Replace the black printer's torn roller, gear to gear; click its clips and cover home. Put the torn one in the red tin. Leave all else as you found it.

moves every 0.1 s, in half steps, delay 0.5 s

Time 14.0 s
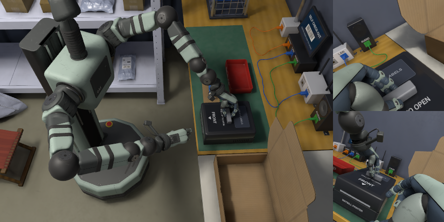C557 R505770401529578556593463503031t513509605i512569605m505537562r491534556e409717343 L555779428501590457400499496011t513473604i519449605m506449605r492466550e488702494

R501502501 L503496500
hold
hold
hold
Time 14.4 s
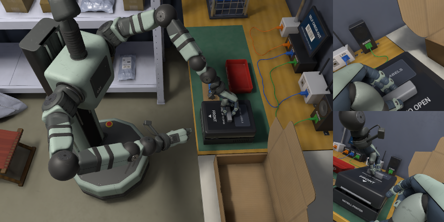C557 R505770401529578556593463504031t513509605i512569605m505537562r491534556e408717343 L555776428502590456400500496011t513473604i519449605m506449605r492465549e487700495

hold
L497474503t506464480i497521491m498519490r500499500
L497450509t504470485i497518493m498516492
L496436533499490499500t504474488i498516494m499514493
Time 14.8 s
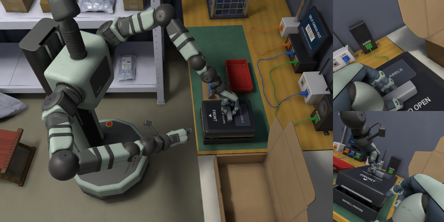C557 R505770401529578556593463504031t513509605i512569605m505537562r491534556e409717343 L556776428502590456400500496011t513473604i519449605m506449605r492464547e487700495

L495444562500480500500t502477490i500515494m500512494
L495464591500470500500t501479492m498511495
L495486610500464500500t501480492i498513495
L495498616500462500500t502481493i497511496m499510496
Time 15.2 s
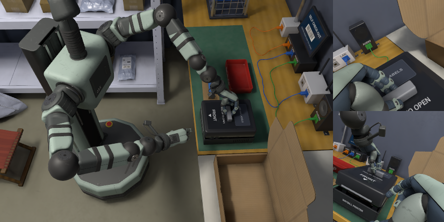C557 R505770401529578556593463503031t513509605i512569605m505537562r491534556e409717343 L555772428502590456400500496011t513473604i519449606m505449605r492464547e485698496

L494498617500460500500m500509496
L492498613500462500500t502482494i498510497
L494498612501462499500
L495498613503462500500
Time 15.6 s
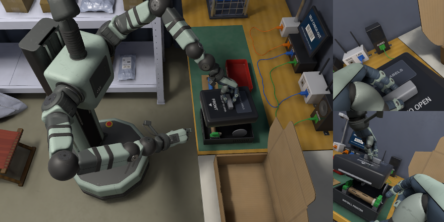C557 R505770401529578556593463503031t513509605i512569605m505537562r491534556e409717343 L555763439507590457401500484012t513474604i521450606m506449605r492463547e482691502

L494498612501462501500
L494498615500462500500t502483494e492502545
L494498615500462500500m499508496
L495498613500462500500
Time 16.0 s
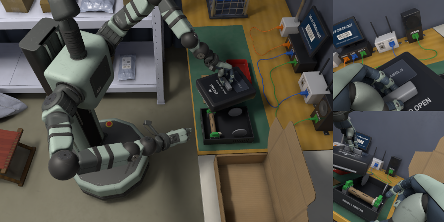C557 R505770401529578556593463504031t513509605i512569605m505537562r491534556e409717343 L554763463519590460410500457012t513475604i520450606m505449605r492463547e479687513

R500498503 L494498612500462500500
R516500513500500503500 L494498612500462500500
R534504525500500506500 L495498610500462500500
R555508541499500510500 L496498612501462499500
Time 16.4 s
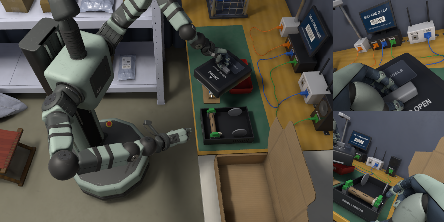C557 R505770401529578556593463504031t513509605i512569605m505537562r491534556e409717343 L554763489530590468427500432013t512475604i520450606m505449605r492463547e475686525

R570510552497500511500 L495500613503460500500
R578508557497500511500 L495498610500462500500
R580510559499502513500 L495498610500462500500
R580510559499502513500 L492498610500462500500
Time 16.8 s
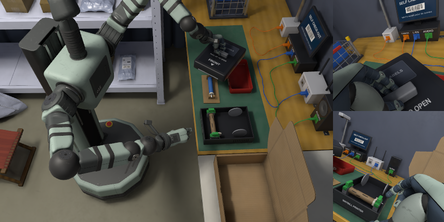C557 R507770402528578556593464504031t513509605i512569605m505537562r491534556e413716345 L553764513538590477448499414013t512475604i520450606m505449605r492463547e473687532

R577512556499500513500 L494506606500462500500
R567526549497500511500 L496530589500468500500
R551540536499502507500 L496556569501476499500
R528546520499502504500 L496576538503486500500m500507497
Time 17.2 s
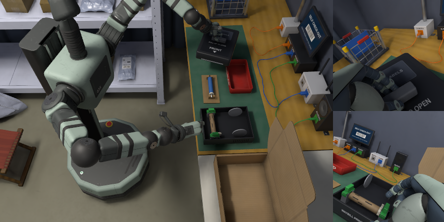C557 R520772412522581555596471504031t513509605i512569605m505537562r491534556e427714353 L553764534542590487471500404013t512475604i520450606m505450605r492463547e472688536

R509542506 L494584514
R497524497 L496574499
L494560497
L496542499
